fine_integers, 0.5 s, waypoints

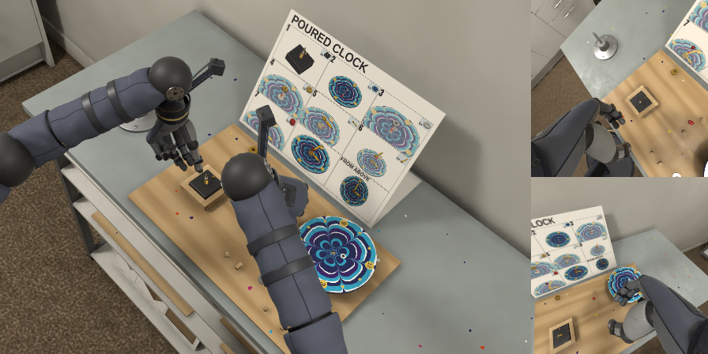R 640 -39 252, 20 52 -83, 59 -74 -32, 32, tips 15 23 124, 24 70 125, 6 70 125, -10 40 67, -21 39 60. L 641 150 177, -10 -56 -82, -14 -81 57, 32, tips 15 -23 124, 24 -71 125, 7 -71 125, -10 -40 66, -22 -39 60. Base. Camera 129 -358 1112, 50 32 -80, 61 -79 6
64023,-3871,25227,-25216,-7669,-4911,3180,1512,2320,12403,2360,6991,12518,599,7008,12489,-995,4004,6659,-2091,3893,5953,64102,14995,17699,25251,-2117,-711,3228,1499,-2326,12446,2393,-7056,12524,676,-7051,12514,-997,-4003,6560,-2150,-3865,5962,0,0,0

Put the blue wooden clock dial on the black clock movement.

61907,-4121,19643,-25358,-216,-1751,3191,1515,2281,12407,2359,7014,12506,600,6964,12493,-1001,4011,6676,-2096,3892,5898,64099,14980,17702,25253,-2118,-716,3208,1511,-2293,12452,2390,-7063,12522,679,-7093,12527,-1009,-4035,6632,-2126,-3855,5960,0,0,0
